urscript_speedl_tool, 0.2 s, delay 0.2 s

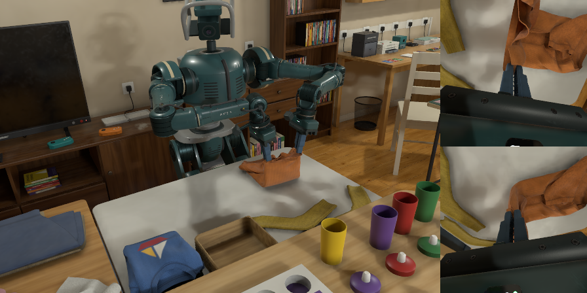R 134 591 1158, 18 98 7, -37 0 93, 4. L 252 590 1205, -17 98 -7, -36 1 93, 4. Base. Camera 1496, -2 42 91, 100 6 0

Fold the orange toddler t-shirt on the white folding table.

speedl(in_tool([0.007, 0.130, 0.005, 0.00, 0.00, 0.00]), a=5) # right
rq_move(242) # right
speedl(in_tool([0.003, 0.130, 0.006, 0.00, 0.00, 0.00]), a=5) # left
rq_move(255) # left
set_base([0.000, 0.000, 0.00])
